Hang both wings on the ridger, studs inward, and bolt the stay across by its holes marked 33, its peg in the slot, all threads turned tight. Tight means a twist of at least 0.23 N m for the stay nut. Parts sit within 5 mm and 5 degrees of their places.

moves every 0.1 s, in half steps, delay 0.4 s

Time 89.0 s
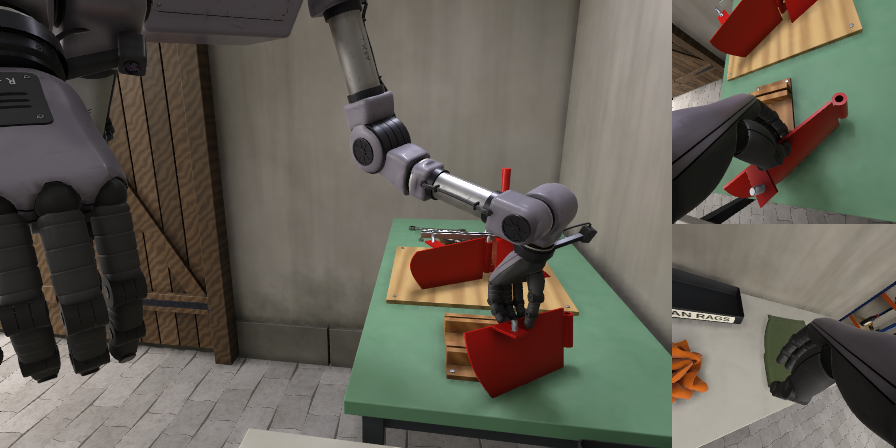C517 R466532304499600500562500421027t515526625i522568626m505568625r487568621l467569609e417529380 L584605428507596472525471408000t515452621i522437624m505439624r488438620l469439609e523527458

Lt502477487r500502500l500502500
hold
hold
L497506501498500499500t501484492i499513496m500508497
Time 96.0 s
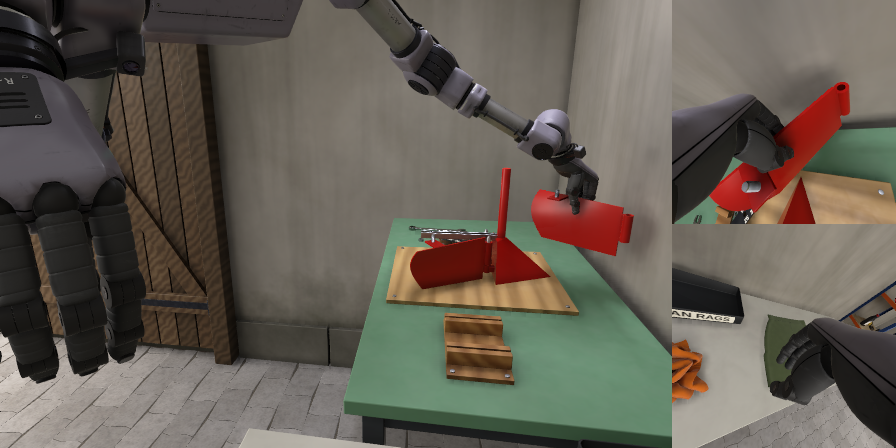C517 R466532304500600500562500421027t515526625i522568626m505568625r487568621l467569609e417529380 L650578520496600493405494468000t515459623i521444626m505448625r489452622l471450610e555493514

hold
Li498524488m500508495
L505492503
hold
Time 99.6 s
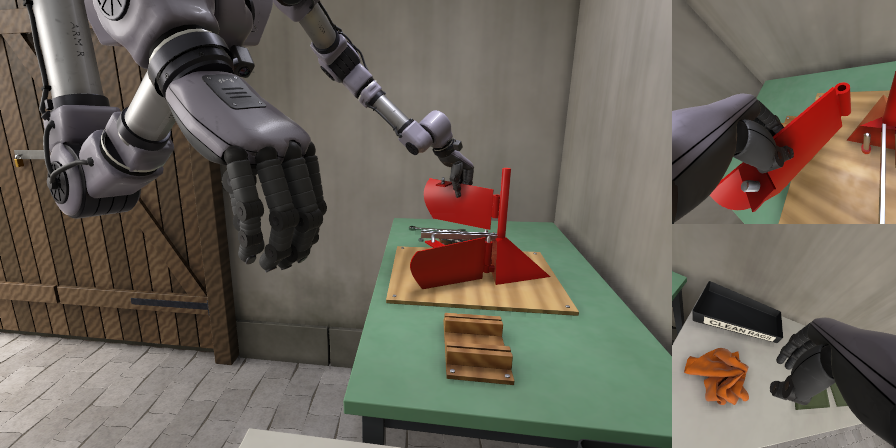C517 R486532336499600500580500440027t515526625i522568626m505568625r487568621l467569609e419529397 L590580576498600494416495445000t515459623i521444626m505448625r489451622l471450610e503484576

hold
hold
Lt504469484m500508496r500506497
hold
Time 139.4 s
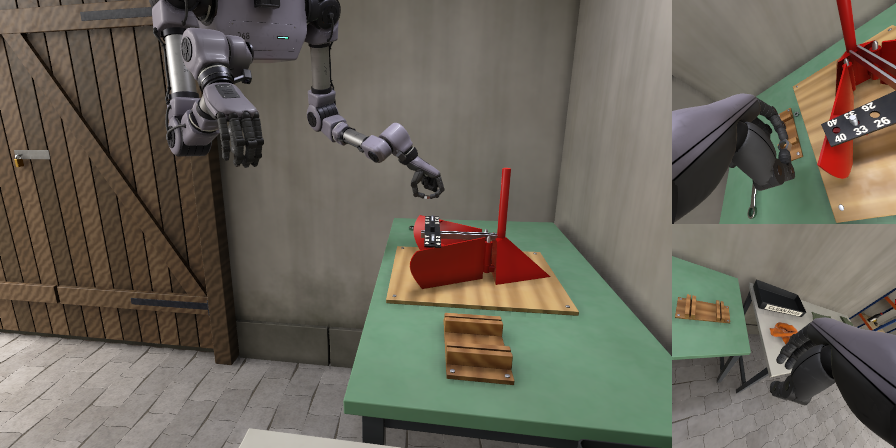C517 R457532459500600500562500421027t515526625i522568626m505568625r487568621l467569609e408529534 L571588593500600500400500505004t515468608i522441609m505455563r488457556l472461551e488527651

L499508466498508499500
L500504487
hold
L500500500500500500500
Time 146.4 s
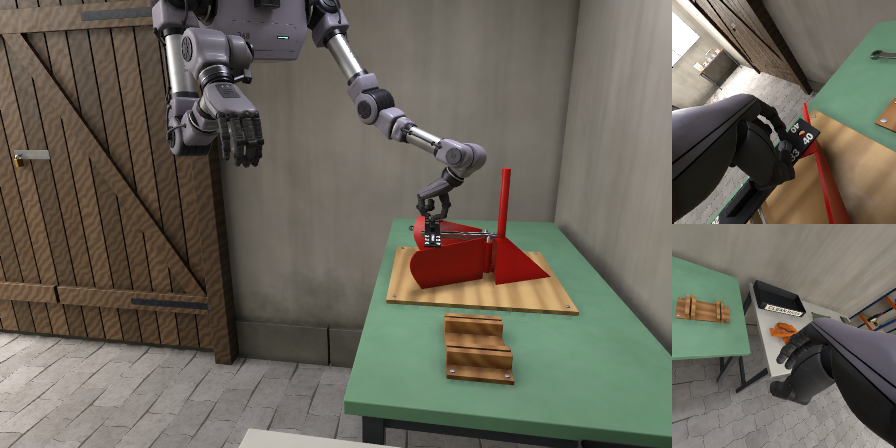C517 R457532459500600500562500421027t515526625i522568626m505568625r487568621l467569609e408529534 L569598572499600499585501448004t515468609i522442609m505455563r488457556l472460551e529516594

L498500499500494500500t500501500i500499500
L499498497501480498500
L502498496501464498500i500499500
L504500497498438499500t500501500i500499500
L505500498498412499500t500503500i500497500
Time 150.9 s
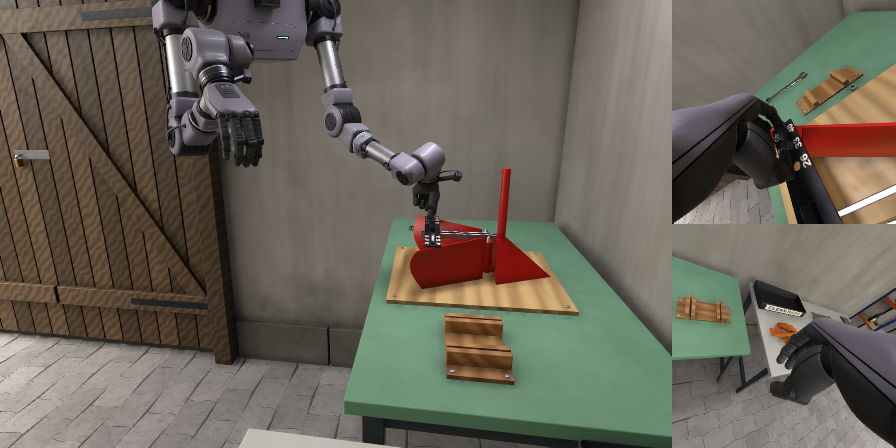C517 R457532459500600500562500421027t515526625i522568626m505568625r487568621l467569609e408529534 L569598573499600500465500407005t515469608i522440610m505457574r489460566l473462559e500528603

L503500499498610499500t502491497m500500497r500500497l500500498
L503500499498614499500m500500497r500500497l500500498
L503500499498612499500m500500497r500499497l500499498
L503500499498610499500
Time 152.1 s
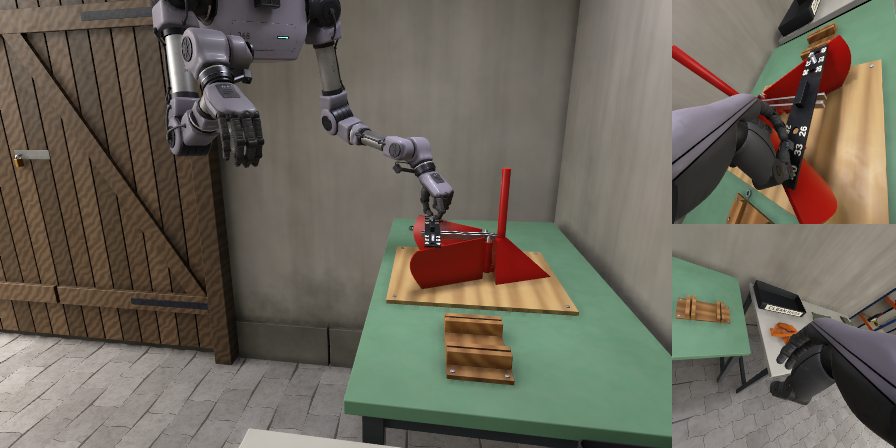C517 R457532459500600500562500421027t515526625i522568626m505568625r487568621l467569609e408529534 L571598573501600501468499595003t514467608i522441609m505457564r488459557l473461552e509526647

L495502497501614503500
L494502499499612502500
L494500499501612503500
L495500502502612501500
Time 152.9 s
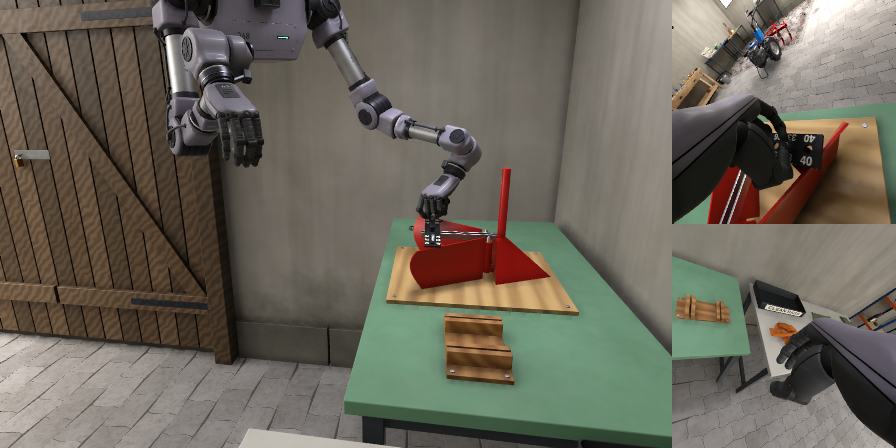C517 R457532459499600500562500421027t515526625i522568626m505568625r487568621l467569609e408529535 L570598571501600499597500522003t514467608i522441609m505456563r488458556l472460551e532519609

L499500502503530499500
L500500500
hold
hold
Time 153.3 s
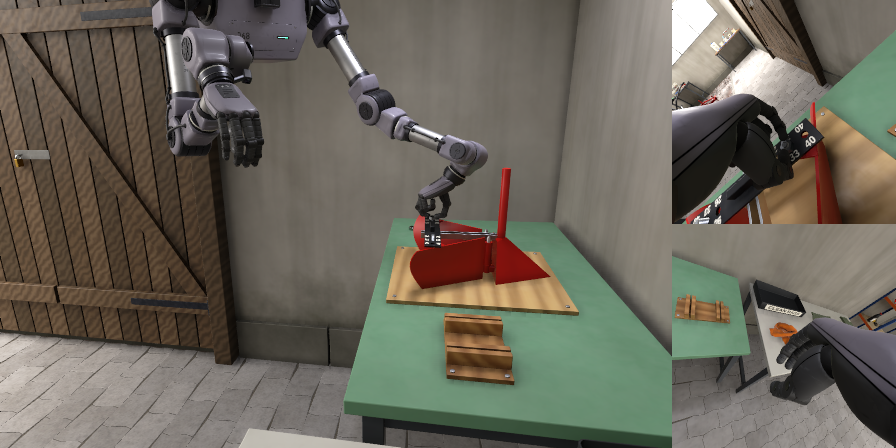C517 R457532459499600500562500421027t515526625i522568626m505568625r487568621l467569609e408529534 L569598572499600499591500459003t514467608i522441609m505456563r488458556l472460551e530517596

L500502500500498500500t502494498i499506497
L500502500500494500500t500499500i500501500
L500502500500480500500t500501500i500499500
L500502500500464500500
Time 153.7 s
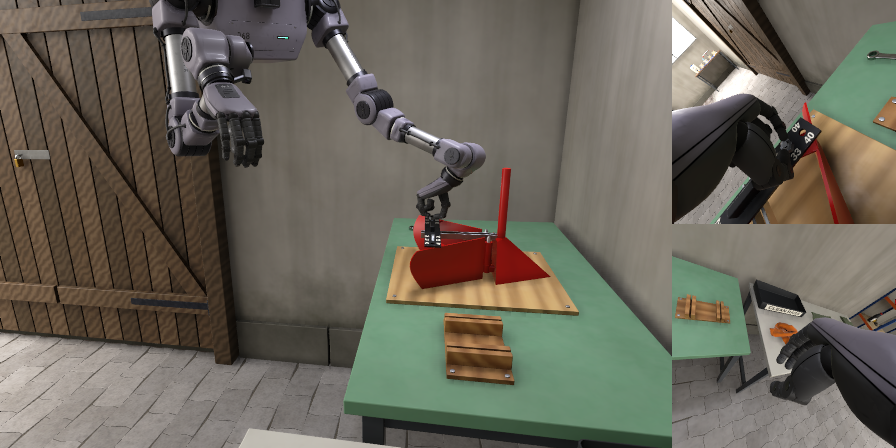C517 R457532459500600500562500421027t515526625i522568626m505568625r487568621l467569609e408529534 L569598572500600500585500447003t514467608i522441609m505456563r488458556l472460551e528516594

L503502499500436500500t500501500i500499500
L504502500500412500500t500502500i500499500
L506502501500398500500t500505501i500496500
L504500500498390499500t500505500i500495499
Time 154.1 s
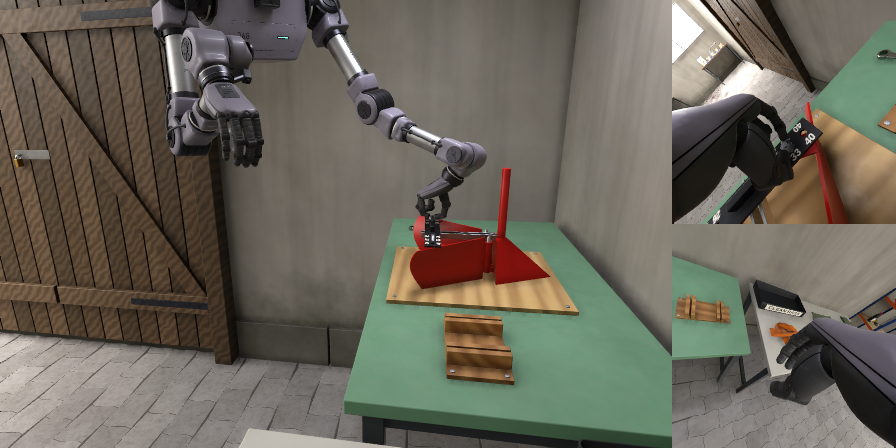C517 R457532459500600500562500421027t515526625i522568626m505568625r487568621l467569609e408529534 L569598572500600500590500457005t514468608i522440610m505456563r488458556l472460551e529516595

L504500502498390499500t500503500
L503500504497388501500t501500500i500498500m500501505r500501504l500501503
L504500502497388501500i500500501m500500506r500502506l500501504
L503498504498388499500t501499500m500500506r500502506l500501505
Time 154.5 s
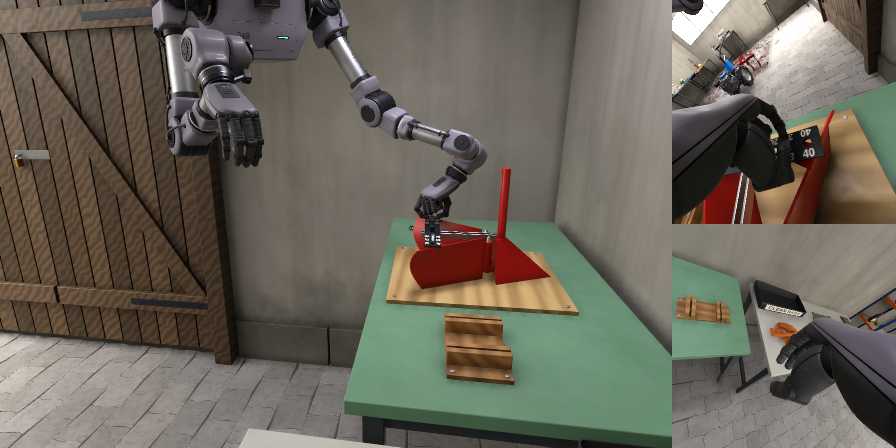C517 R457532459500600500562500421027t515526625i522568626m505568625r487568621l467569609e408529534 L570598571500600501598499522010t514472609i522437610m505456563r488458556l472460551e532518607

L500500504498390499500t501499500m500500506r500501505l500501505
L498500504496388498500r500500504
L498500504497392496500m500500503l500501503
L499500502499392497500
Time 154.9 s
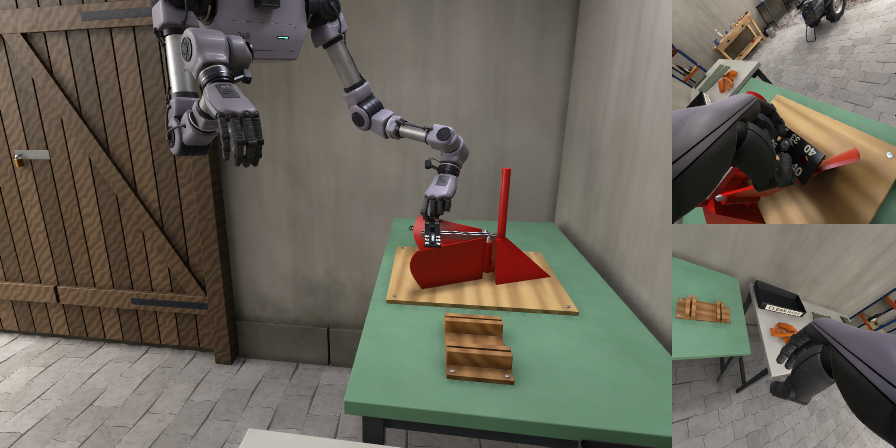C517 R457532459500600500562500421027t515526625i522568626m505568625r487568621l467569609e408529534 L571598572500600502540498592012t515473609i523435610m505456569r489460562l473461555e523523638

L499498502499394497500m500500501
L499498502499396497500
L496500503500400496500
L496500500502396496500
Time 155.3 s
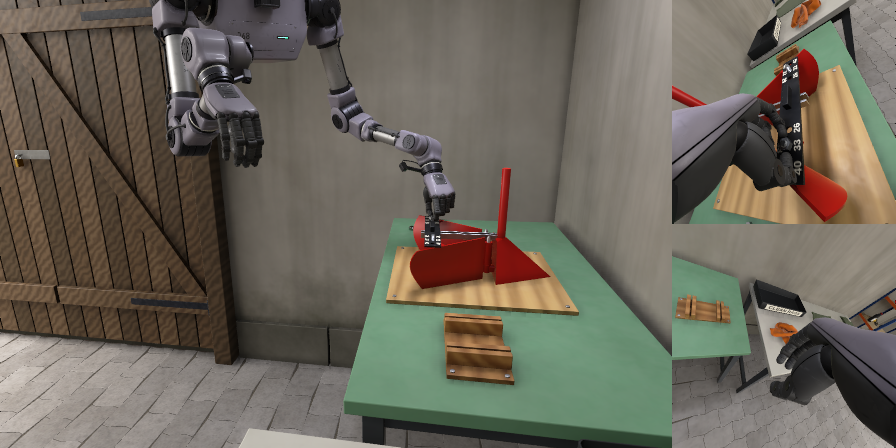C517 R457532459500600500562500421027t515526625i522568626m505568625r487568621l467569609e408529534 L571598573498600501460498592011t515472609i523435610m505456574r489460566l473462559e505527646

L496500500502392496500
L496498498502390496500
L496498498501390498500
L496498498503390499500
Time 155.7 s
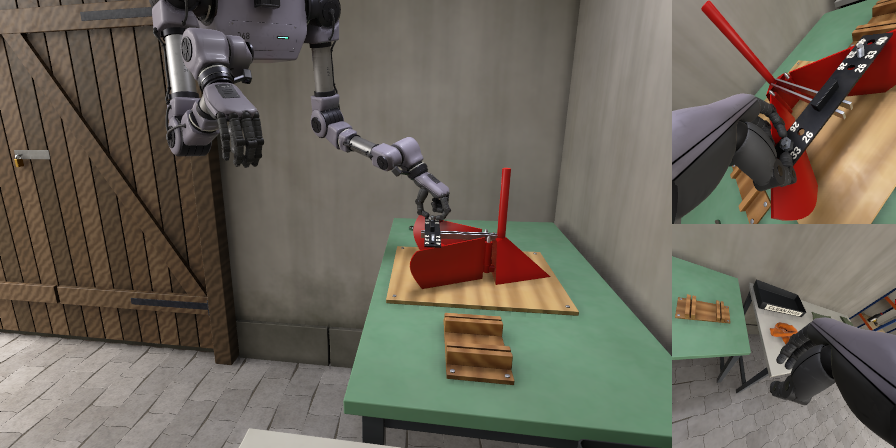C517 R457532459500600500562500421027t515526625i522568626m505568625r487568621l467569609e408529534 L571598574499600500411499546011t515472609i523435610m505457574r489460566l473463560e493529640

L496498498503388499500
L497498496503388499500
L497498496503388499500
L497498496504390502500
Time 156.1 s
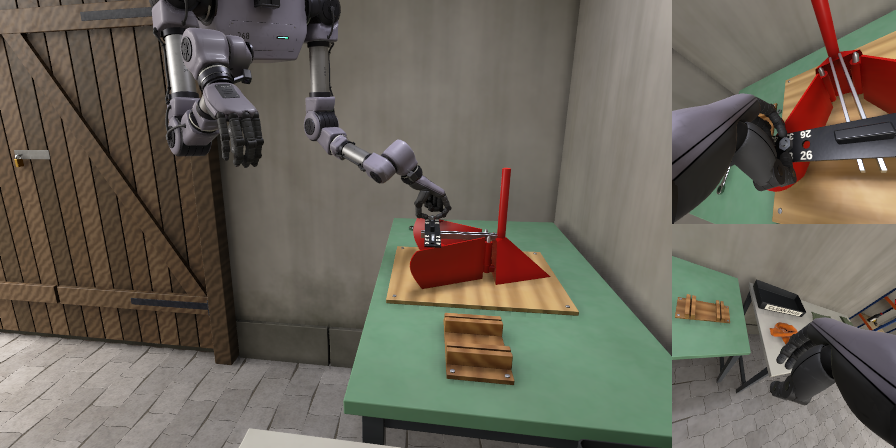C517 R457532459499600500562500421027t515526625i522568626m505568625r487568621l467569609e408529534 L570598574499600499410499457011t515472609i523435610m505457574r489460566l473463560e489531618

L497498496504400502500
L500496496502416501500
L499498497501444503500
L500498500
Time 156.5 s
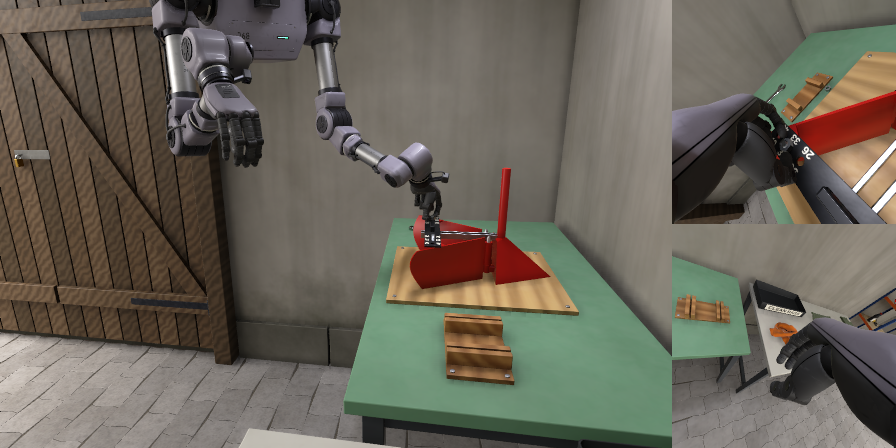C517 R457532459500600500562500421027t515526625i522568626m505568625r487568621l467569609e408529534 L569599573500600499472499404011t515472609i523435610m505457574r489460566l473463560e503527601

L500498500502496501500
hold
L500500500i500501500
L501500503500502500500t500497500i499504500
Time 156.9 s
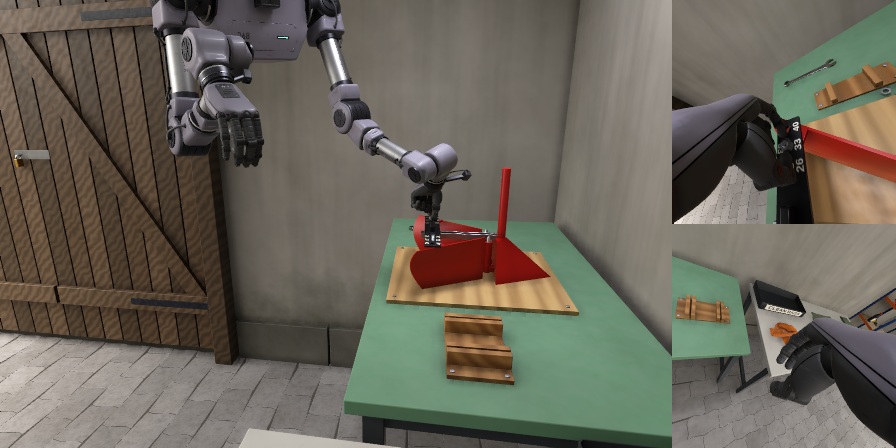C517 R457532459500600500562500421027t515526625i522568626m505568625r487568621l467569609e408529534 L569598573500600500514500401011t515472609i523435610m505457574r489460566l473463560e512523594

L499500502500506500500t500495500i499505500
L500500500500518500500i499505500
L500500500500534500500i499505500
L501500503500556500500t500502499i500501499
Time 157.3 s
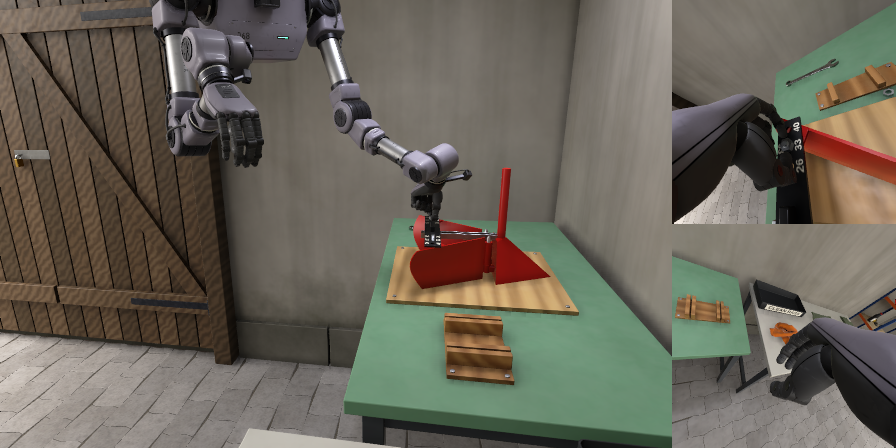C517 R457532459500600500562500421027t515526625i522568626m505568625r487568621l467569609e408529534 L569598573500600500514500401011t515472609i522436610m505457574r489460566l473463560e512523594

L501502503500576500500t501498498i500504497m500500499r500500499l500500499
L499502502500590500500t501493496i499507495m500500497r500500497l500500497
L501500503500598500500t501491496i499509495
L502500501498600499500t501492497m500500497r500500497l500500497
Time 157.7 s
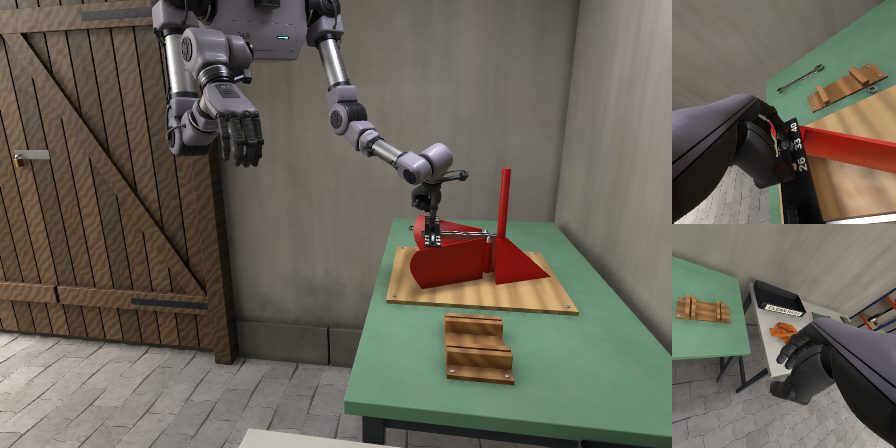C517 R457532459500600500562500421027t515526625i522568626m505568625r487568621l467569609e408529534 L569598573500600500495500400005t515469609i522440611m505457574r489460566l473463560e509524596

L504500502498602499500t501491497i499510495m500500497r500500497
L504500502498604499500m500500497l500500498
L502502501498600499500m500500497r500500497l500500498
L502502501498604499500t502491497m500500497l500499498
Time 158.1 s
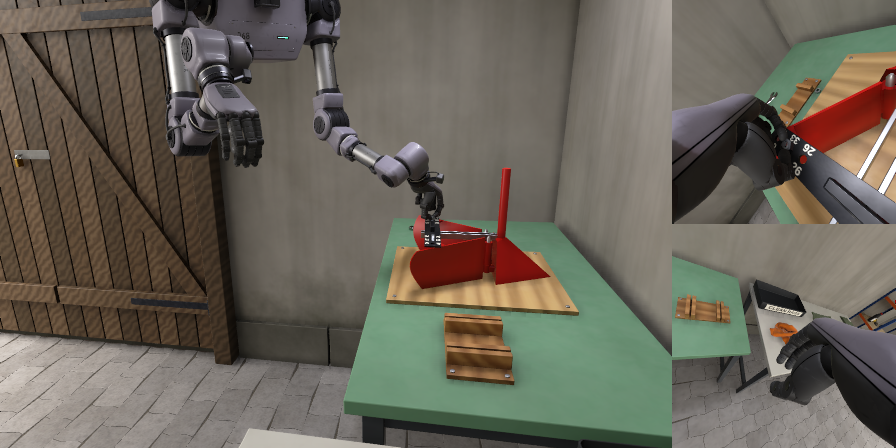C517 R457532459500600500562500421027t515526625i522568626m505568625r487568621l467569609e408529534 L569598574499600500426500433004t515468607i522441609m505456571r489460562l473463557e493530611

L502502501500604500500m500500497r500499497l500499498
L502502501500602500500
L503502499497602501500m500499497r500499498l500499498
L501502498497602501500
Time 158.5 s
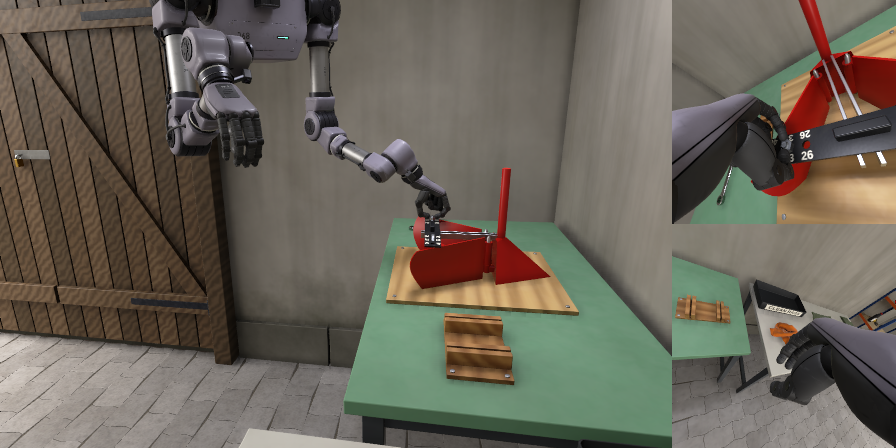C517 R457532459500600500562500421027t515526625i522568626m505568625r487568621l467569609e408529534 L570598574500600500400500504003t515468608i522441609m505456567r489460559l473462554e488531629

L501502498499602502500
L499502497499602502500r500499499l500499499
L499502497498604504500
L499502497498602504500
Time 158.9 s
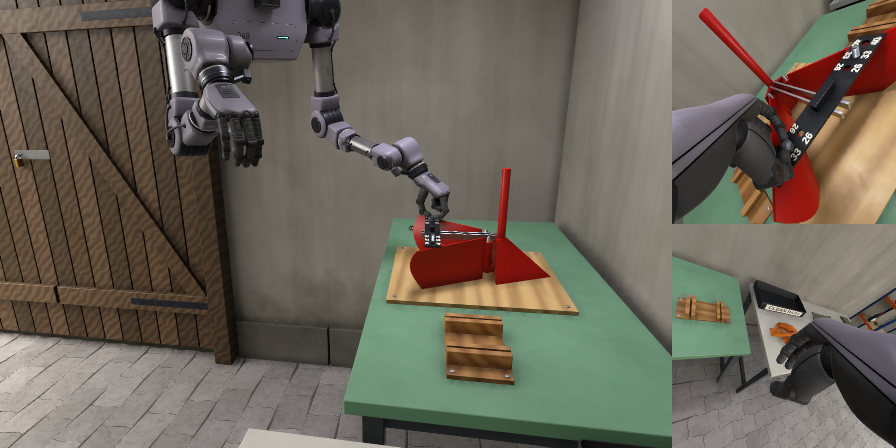C517 R457532459500600500562500421027t515526625i522568626m505568625r487568621l467569609e408529534 L571598573501600501430500572004t515467608i522441610m505455563r488458556l472461552e496529642

L496502498498602504500
L496502498501602503500
L496502498501602503500
L496502498500602504500
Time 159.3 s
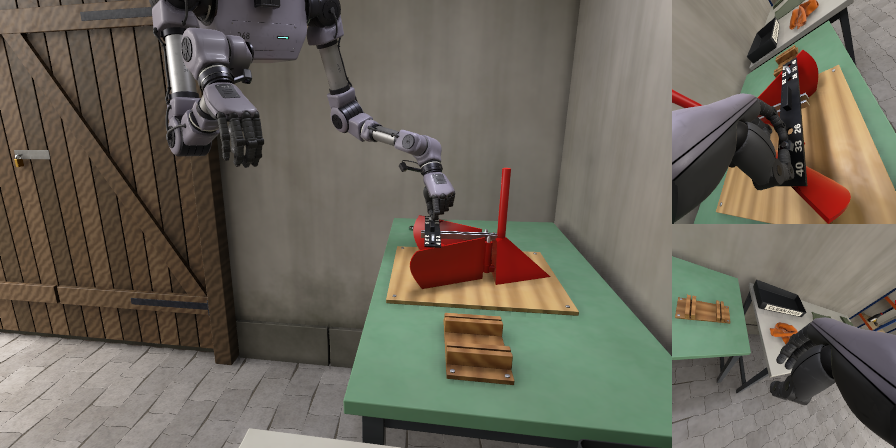C517 R457532459500600500562500421027t515526625i522568626m505568625r487568621l467569609e408529534 L571598572501600501491499600004t515467608i522441609m505455563r488457555l472460551e510526647

L496502498500604504500
L496502500501600503500
L496502500502602501500
L496500500502602501500
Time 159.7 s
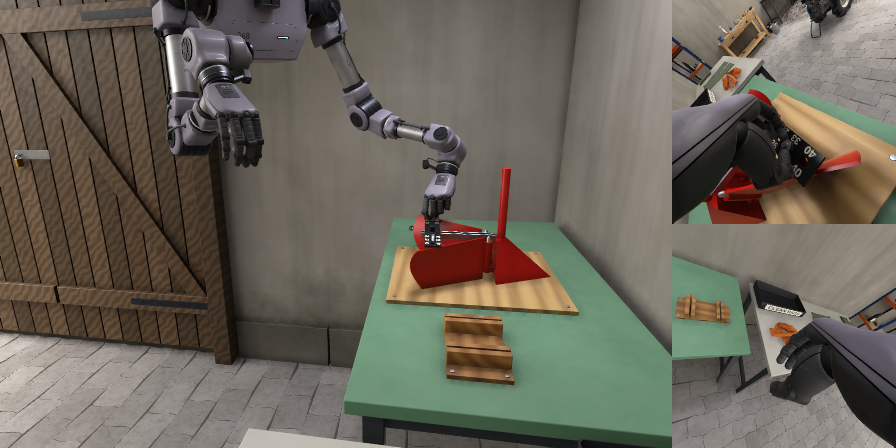C517 R457532459499600500562500421027t515526625i522568626m505568625r487568621l467569609e408529534 L571598572501600500563499578004t515467608i522441609m505455563r488457555l472460551e525523635

L496500500502602501500
L496500500502592501500
L496500500504578502500
L497500501504552502500
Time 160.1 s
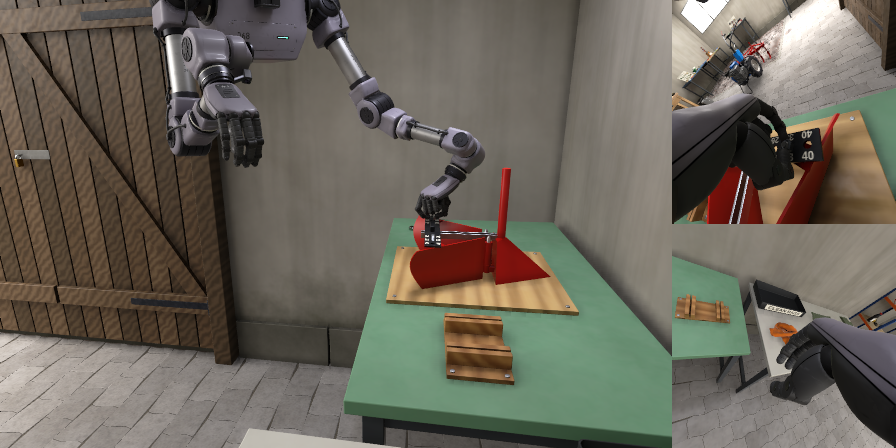C517 R457532459499600500562500421027t515526625i522568626m505568625r487568621l467569609e408529535 L570598572501600499600499503004t515467608i522441609m505455563r488457555l472460551e532518606

L498500499502524501500
hold
L500500500
Lt502492497
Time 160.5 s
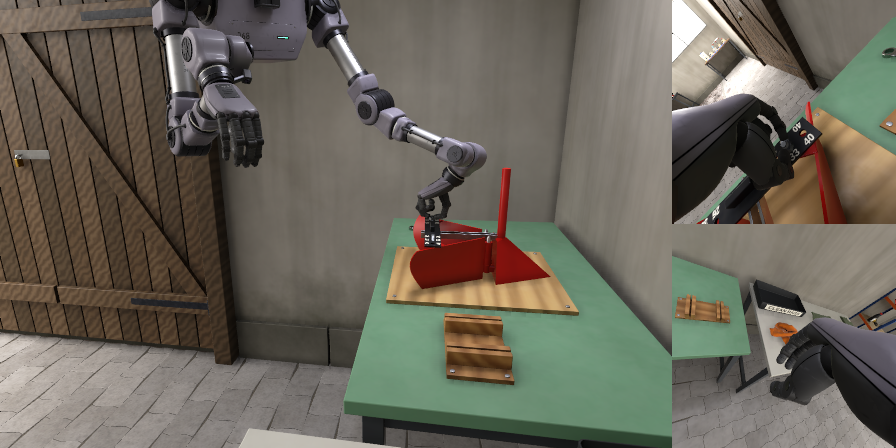C517 R457532459499600500562500421027t515526625i522568626m505568625r487568621l467569609e408529534 L569598572500600500588500452004t515467608i522441610m505455563r488457555l472460551e530516596

L500500500500498500500t501496499i499505498
L500500500500496500500t500501500i500500501
L500502500500488500500i500499500
L500502500500474500500t500501500
L503502499500448500500t500501500i500499499
L503502499500420500500t500502500i500498500
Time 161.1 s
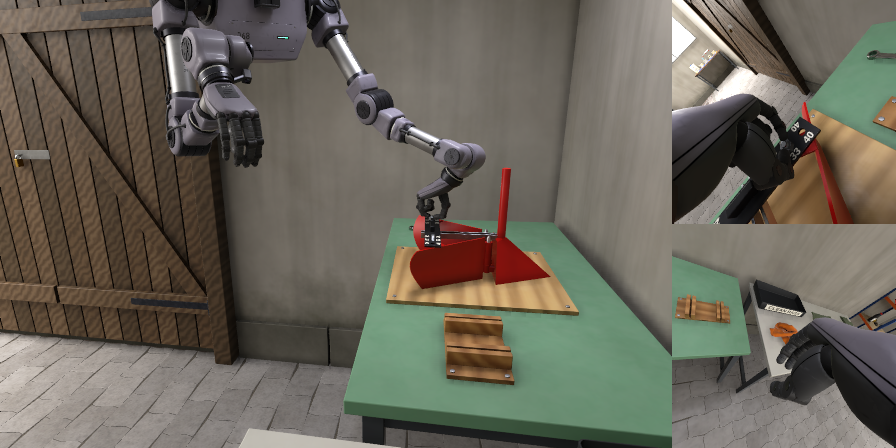C517 R457532459500600500562500421027t515526625i522568626m505568625r487568621l467569609e408529534 L569598572500600500585500448004t515467608i522441610m505455563r488457555l472460551e529516594

L504500500500400500500t500505500i500496500
L504500500500392500500t500504500i500496500
L504500502497388501500t500502500m500500501r500500501
L503500504497386501500t501499501m500501505r500502505l500501504
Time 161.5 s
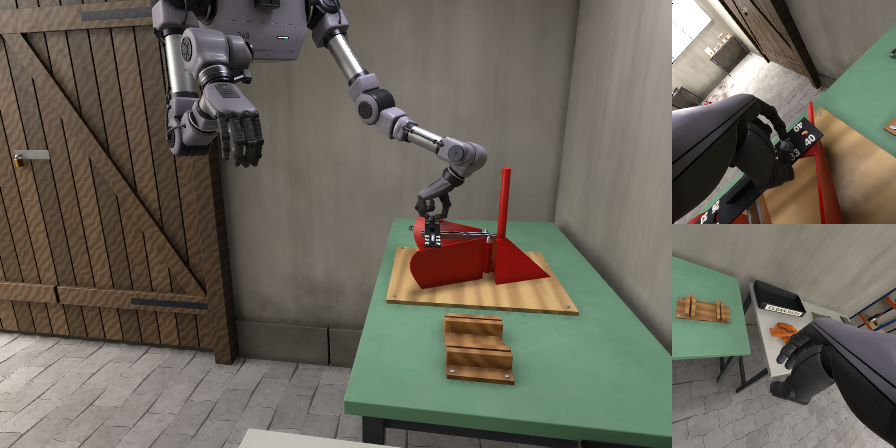C517 R457532459500600500562500421027t515526625i522568626m505568625r487568621l467569609e408529534 L569599571500600500597500474006t514469608i522439610m505455563r488457555l472460551e532517600

L503500504497388501500m500500506r500503506l501503505
L501500503497388501500m500500506r500502506l501502506
L501500503498390499500m500500506r500500505l500501505
L500500504498388499500r500500504
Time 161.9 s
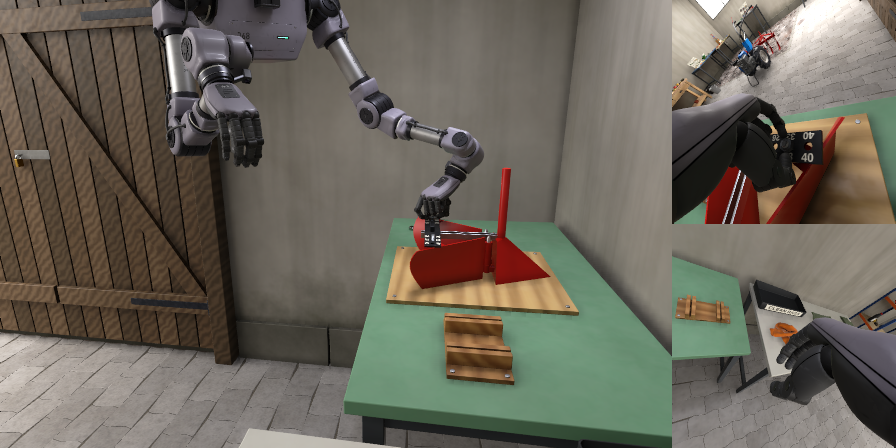C517 R457532459500600500562500421027t515526625i522568626m505568625r487568621l467569609e408529534 L570599571501600501590499543012t514473608i523435610m505455563r488457556l472460551e531521617

L500500504496390498500m500500503
L498500504497390496500l500500501
L496500503499392497500r500500501
L497500501499398497500
